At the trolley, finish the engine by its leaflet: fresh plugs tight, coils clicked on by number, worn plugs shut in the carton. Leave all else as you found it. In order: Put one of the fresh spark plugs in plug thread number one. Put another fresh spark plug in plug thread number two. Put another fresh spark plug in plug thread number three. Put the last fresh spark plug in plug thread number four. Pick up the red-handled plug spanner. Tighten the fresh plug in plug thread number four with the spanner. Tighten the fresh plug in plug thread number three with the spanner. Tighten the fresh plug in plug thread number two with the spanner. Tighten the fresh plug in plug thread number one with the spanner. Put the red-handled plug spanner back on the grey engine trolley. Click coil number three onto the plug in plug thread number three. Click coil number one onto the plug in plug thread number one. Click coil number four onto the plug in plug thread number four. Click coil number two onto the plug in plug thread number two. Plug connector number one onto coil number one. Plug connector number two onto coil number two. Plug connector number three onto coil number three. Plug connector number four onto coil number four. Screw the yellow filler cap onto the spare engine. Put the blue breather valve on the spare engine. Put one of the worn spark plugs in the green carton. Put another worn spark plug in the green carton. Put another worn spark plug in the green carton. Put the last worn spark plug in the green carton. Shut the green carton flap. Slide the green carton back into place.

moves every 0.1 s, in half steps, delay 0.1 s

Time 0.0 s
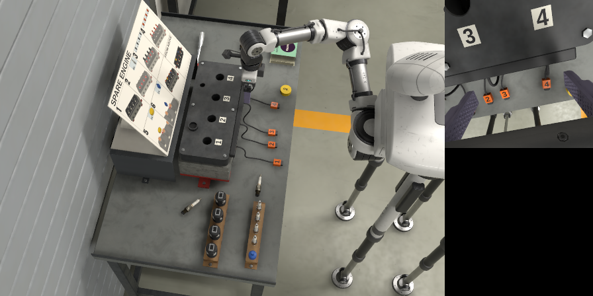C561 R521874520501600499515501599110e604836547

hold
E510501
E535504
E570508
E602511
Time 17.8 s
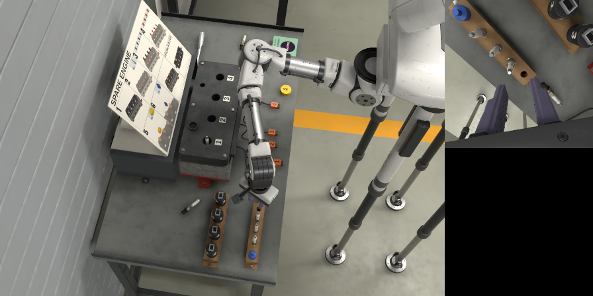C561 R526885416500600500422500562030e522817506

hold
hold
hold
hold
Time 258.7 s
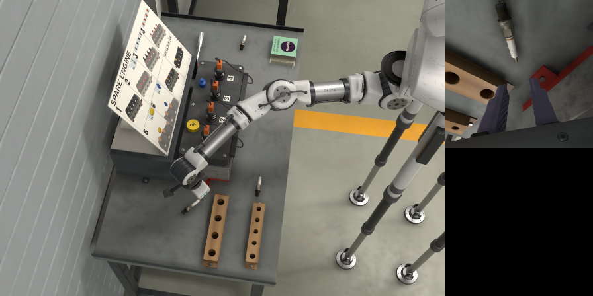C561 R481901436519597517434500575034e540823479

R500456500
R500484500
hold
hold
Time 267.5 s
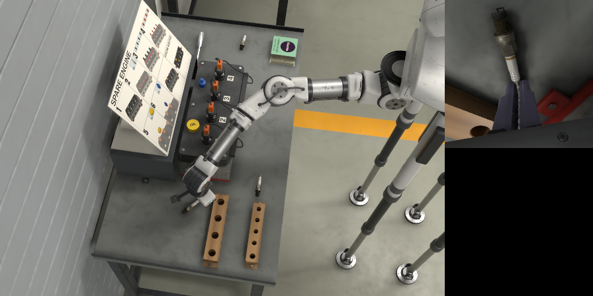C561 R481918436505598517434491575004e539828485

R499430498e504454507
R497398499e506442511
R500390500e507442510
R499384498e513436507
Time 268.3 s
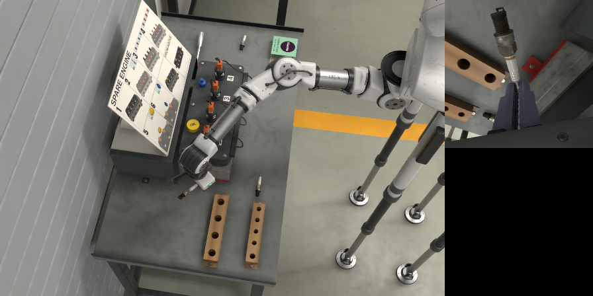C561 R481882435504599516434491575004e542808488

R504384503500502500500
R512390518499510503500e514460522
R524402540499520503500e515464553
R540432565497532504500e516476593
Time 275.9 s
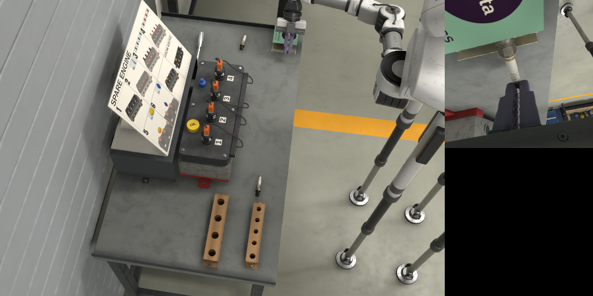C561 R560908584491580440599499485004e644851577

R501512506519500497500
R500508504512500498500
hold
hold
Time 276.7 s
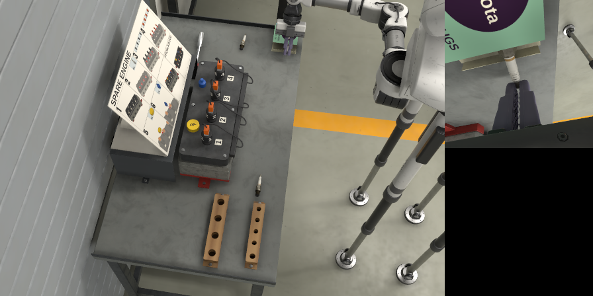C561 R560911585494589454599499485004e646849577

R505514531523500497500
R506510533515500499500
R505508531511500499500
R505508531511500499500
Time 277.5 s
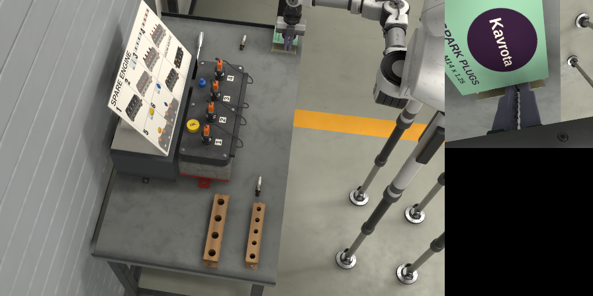C561 R562915596496596473599499485005e647845578

hold
hold
hold
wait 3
R500500500500500500510
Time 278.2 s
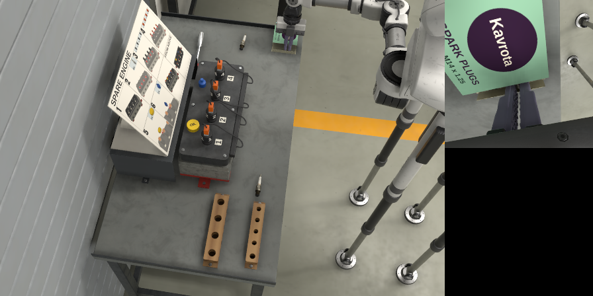C561 R562915596496596472599499485005e647845578

hold
hold
hold
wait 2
R499472489500500500529e505480502
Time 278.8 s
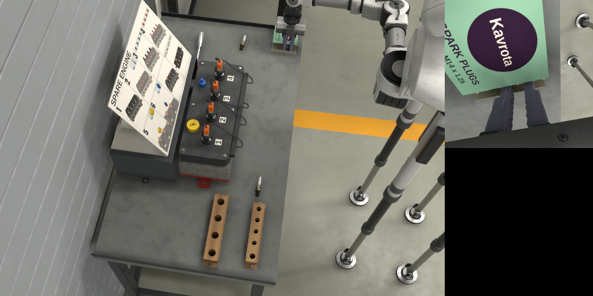C561 R562915596496596472599499485015e647845578

R493446483e508464502
R472438499504502500500
R447452524510504497500
R424476544514504497500
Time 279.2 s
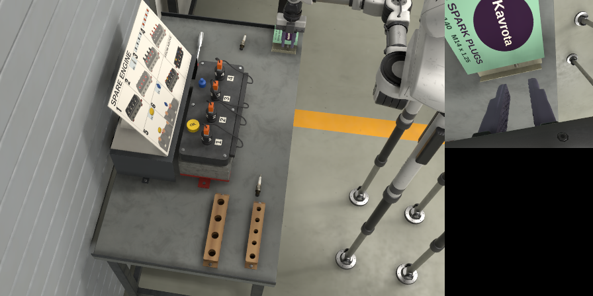C561 R560907594496596474599500484032e646840579

R412496552516504496500
R407506555517504498500e397490503
R405508556519504497500e389490496
R406508558520506498500e386494491
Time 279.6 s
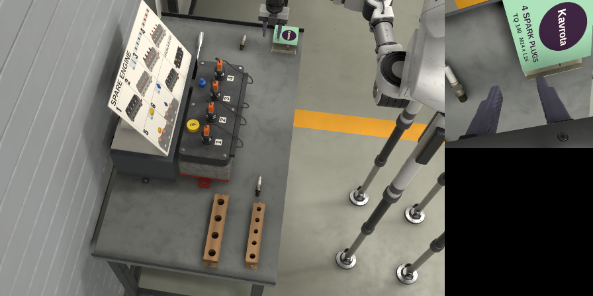C561 R540904606499599485598499481044e621836580

R407508555519506497500e385498480
R420508550517504498500e401504476
R435504540513502500500e419504476
R463504524509502500500e450502484
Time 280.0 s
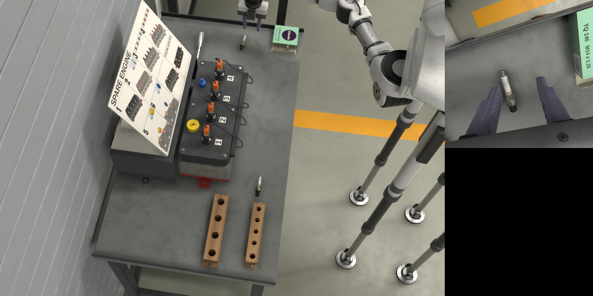C561 R524906615501600495598498478044e604836577

hold
hold
hold
R505526502501502502476
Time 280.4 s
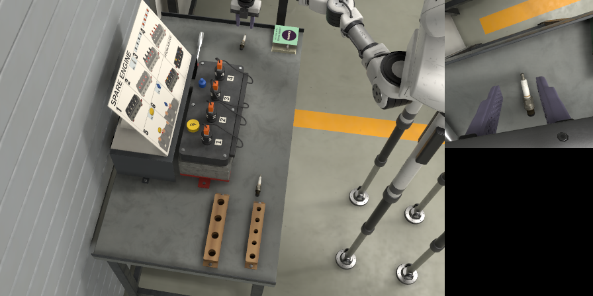C561 R520906618501600499597499477044e598836575

R508552502
R508564502501502502500
R505554502
R503534501
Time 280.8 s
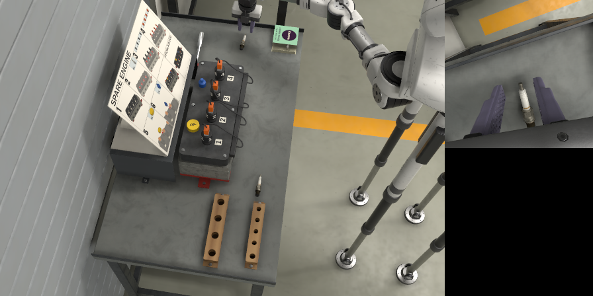C561 R521916618500600499597500476023e599842575

hold
hold
hold
R500500500500502500500
hold
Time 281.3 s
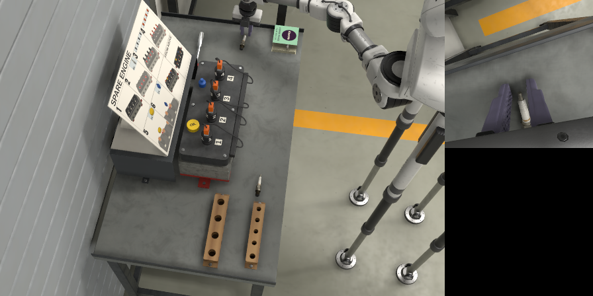C561 R521919618500600500597500476020e599843575

hold
R500500500500500500480
hold
hold
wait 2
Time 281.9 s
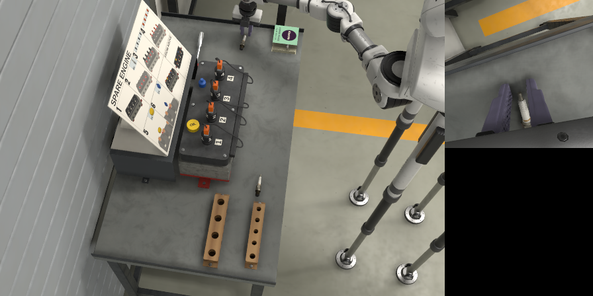C561 R521919618500600500597500475015e599843575

hold
hold
hold
R499466498500498500500
R501434497500492500500e513460507
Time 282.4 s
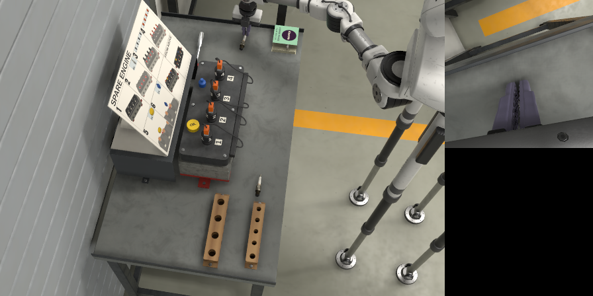C561 R521918618500600500597500475004e599843575

R507432496500472500500e516460509
R512458493500450500500e523472508
R515482490499438498500
R515492490499434498500
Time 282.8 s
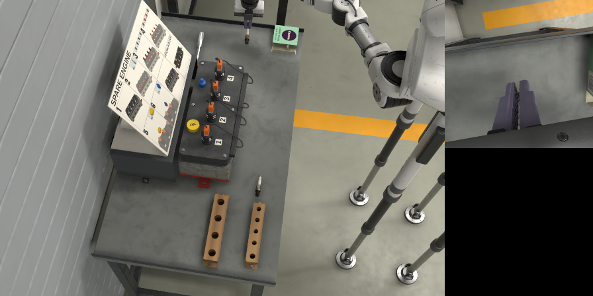C561 R523907617499600500600501500004e602837576

R516498491499434498500
R516498491500434500500
R515498490500434500500e522496506
R515498490500434500500e519490506
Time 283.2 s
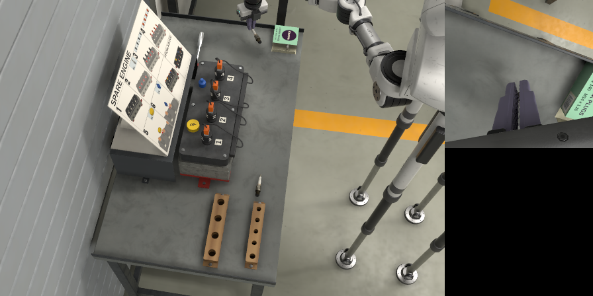C561 R526906615500600500589500545004e607837578

R513498491500434500500
R516496491500436500500
R515500490499434498500
R515498490499434498500
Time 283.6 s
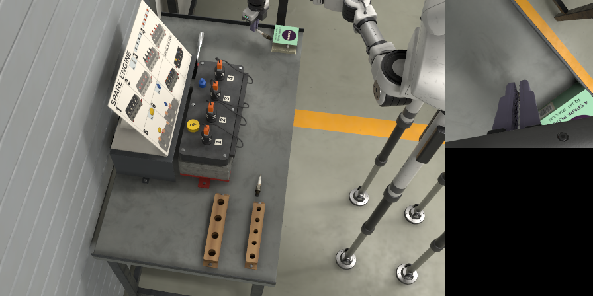C561 R529906613499600500559501581004e612836579

R515498490500434500500e516492505
R516498491500434500500
R516498491502434499500
R515498490500434500500
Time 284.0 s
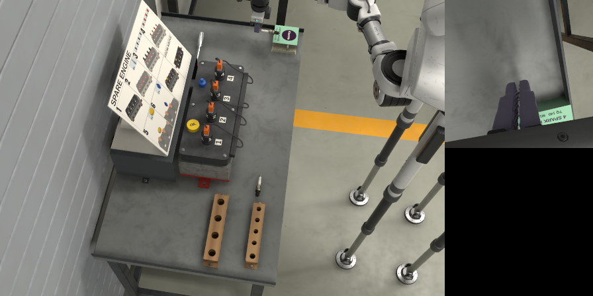C561 R532905611500600499515501599004e616835579

R515498490499434498500
R516498491499434498500e519492501
R515498490500434500500
R514498492500434500500
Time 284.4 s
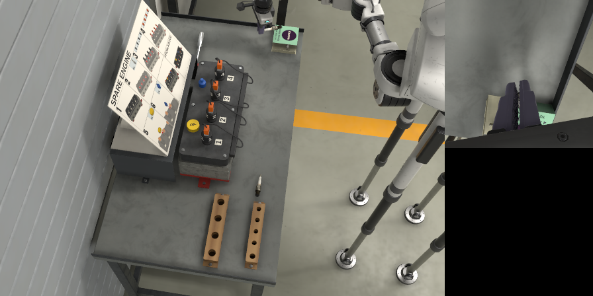C561 R535905609500600499468501595004e619835580

R516496491500434500500
R515498490500434500500e519496501
R515498490502434499500e519492501
R513498491502434499500e516494500
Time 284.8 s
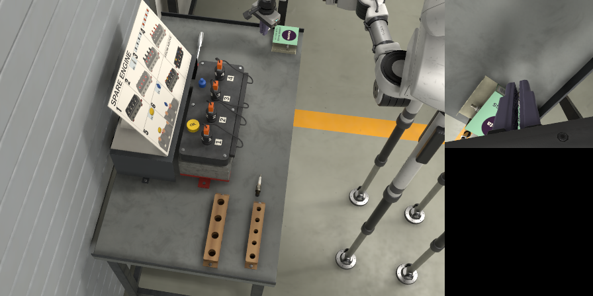C561 R538905607500600499428500570004e624835580

R515498490499434498500e516500500
R516496491499436498500e516496500
R514500492500446500500e516500500
R509498495500456500500e513496500
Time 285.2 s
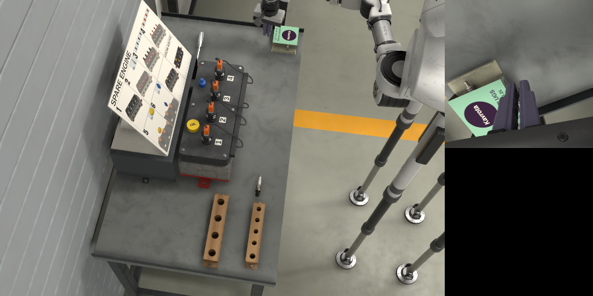C561 R541904606500600499405500530004e627834580

R505500497500474500500e507498501
hold
hold
hold
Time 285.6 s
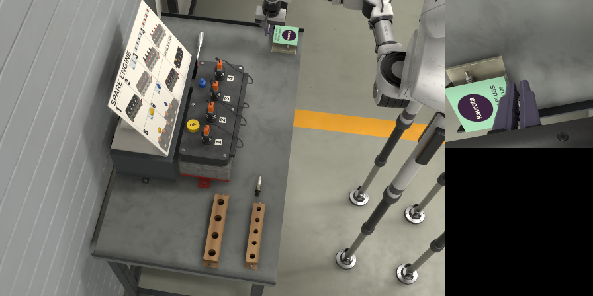C561 R542904605500600499401500515004e629834580

R511492469483500502500
R524486435466500505500
R534480407452502508500
R539478395443502508500e553538494
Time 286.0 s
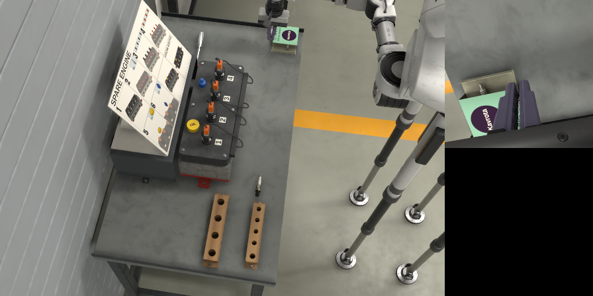C561 R545902597498599484401500515004e632836580

R538480402440500507500e545544491
R534486425443500508500e535550490
R522502465454500507500e511552492
R511516503466500505500e493538495
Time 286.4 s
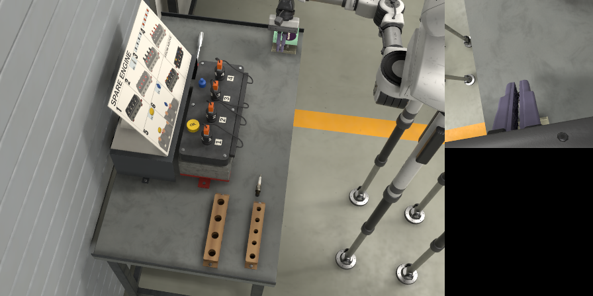C561 R553899579492585448401500516004e642844579

R504524520
R504524520500500500500
R503524514512500498500
R501524511515500499500
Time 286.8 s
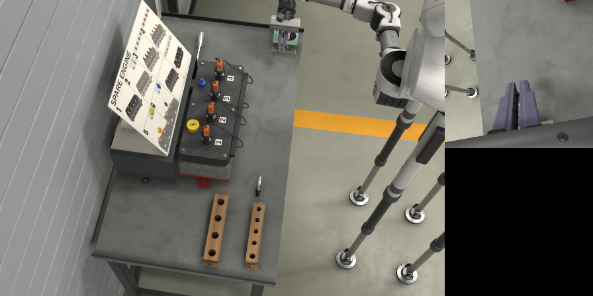C561 R554904583491581442401500516004e640850578

R501516506511500499500
hold
hold
hold
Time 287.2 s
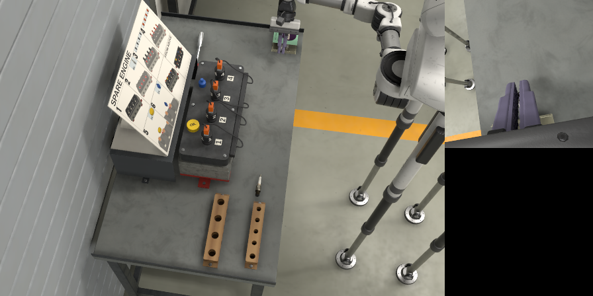C561 R554906584492584446401500516004e641850578

R500508504510500497500
R500514509520500496500
R501518511525500496500
R502516508523500497500e510482501
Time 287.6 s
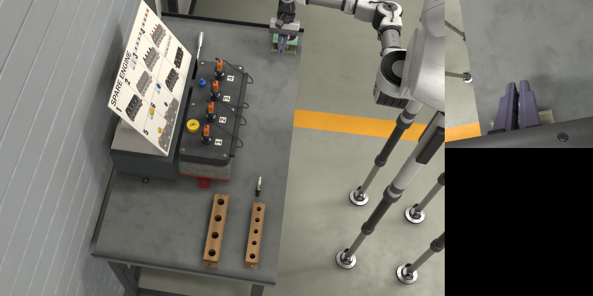C561 R554908585493588453401501516004e641849578

R500510504515500499500e505486502
hold
hold
R500506504511500499509
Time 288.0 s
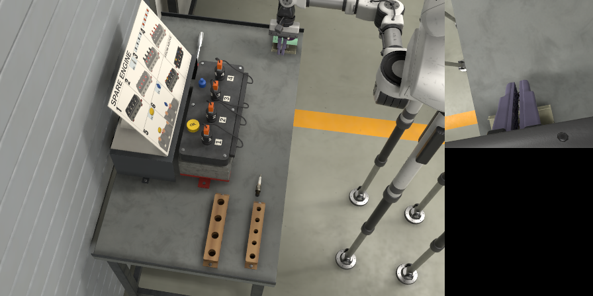C561 R554910585494592461401500515004e642846578

R502514508523500497500
R503516514525500496500
R502514521521500498500
R504510528515500499500
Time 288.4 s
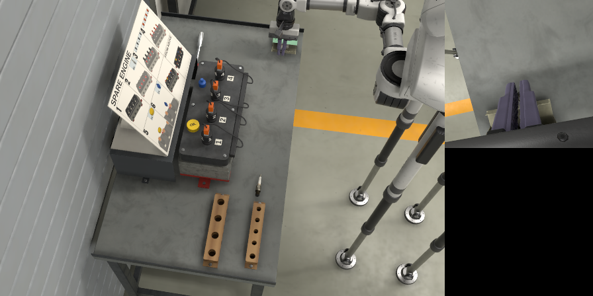C561 R554913588496597476401500516005e643844579

R505508527511500499509
R505506527508500498500e496488502
R505506527508500498500
R503506526508500498500
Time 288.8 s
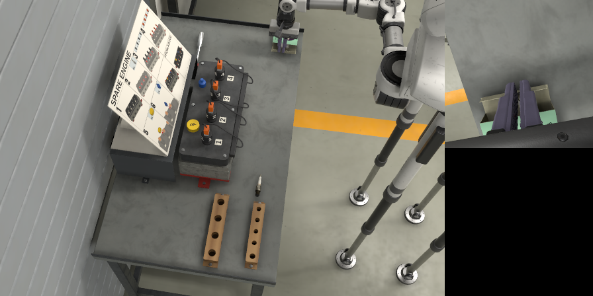C561 R555914593497598482401500515005e643843579

R503506523508500498500
R501502515
R501500506
hold
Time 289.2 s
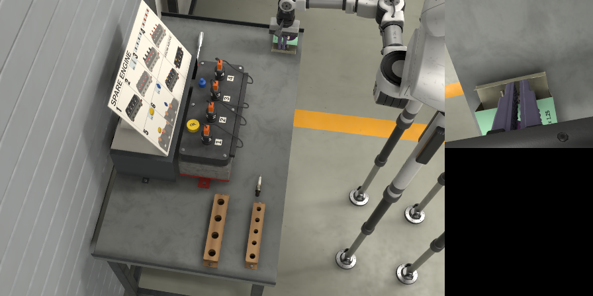C561 R556915597498599486401501515005e642842579

hold
R500500500500500500510
hold
hold
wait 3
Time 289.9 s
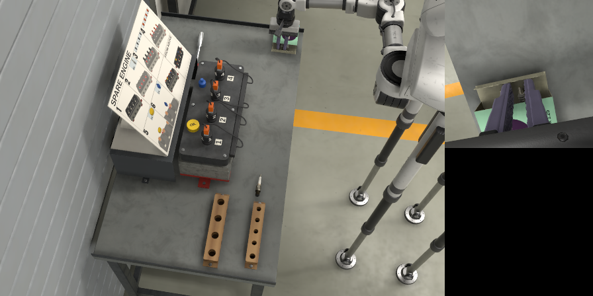C561 R556915597498599486401501515015e642842579

hold
hold
R509476488500500500529
R524452478
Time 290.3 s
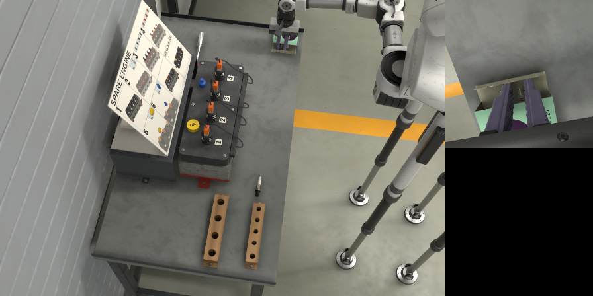C561 R556915597498599486401501515022e642842579

R556446474e567466489
R580458471e587468480
R573472449498500501500
R544480422
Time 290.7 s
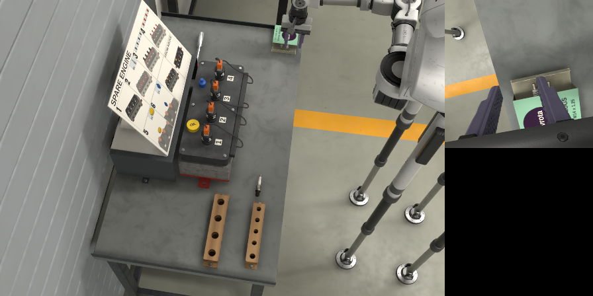C561 R568905591498599487401500516044e654836577

R506492401499500503500
R478498396e498498501
R465502394496500502500e481502508
R463504393496500502500e470502512
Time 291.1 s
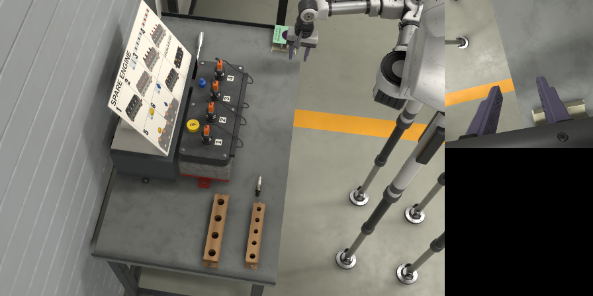C561 R568903571496599487401498516044e661836574

R463504393
R464502395499500503500
R464500395
R465502394497500504500
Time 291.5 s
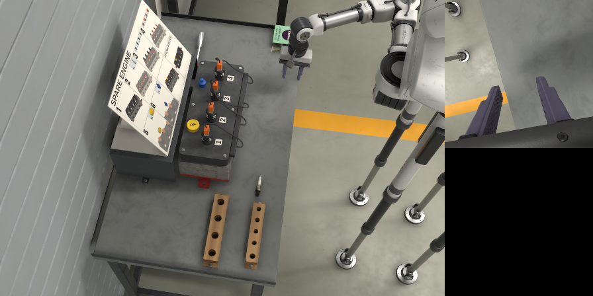C561 R561903550495599486401497516044e653837577

R465504394e431512512
R465504394499500503500e422510511
R463502393499500503500e409508508
R464504392497500504500e403514502
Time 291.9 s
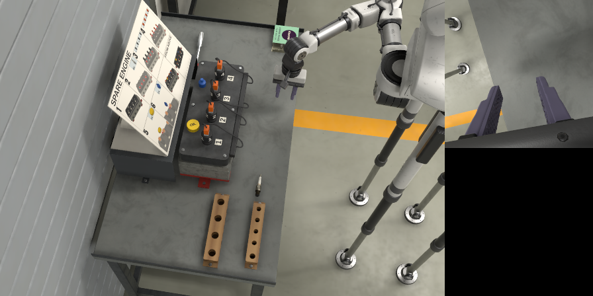C561 R554904528493599485401496516044e639839580

R464502395
R466502395499500503500
R464502395500500504500
R464502395
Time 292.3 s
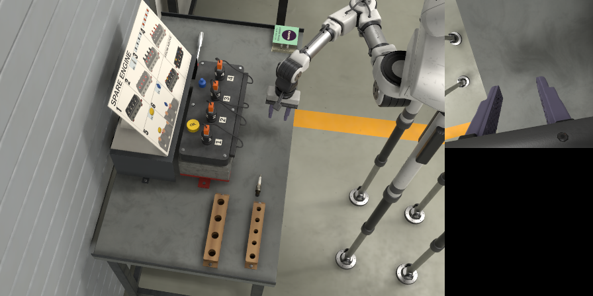C561 R547904506492599485402494516044e618842579

R465502394497500504500e386514466
R464502395e387512459
R464502395499500503500e386512448
R465502396499500503500e394516443
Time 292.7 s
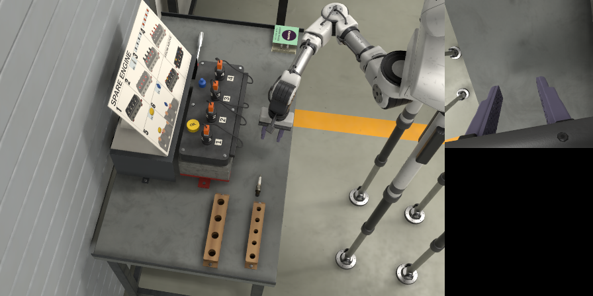C561 R539905484490598485402492516044e594845573

R471502409e411510444
R476502426499500503500
R486500457
R494500485
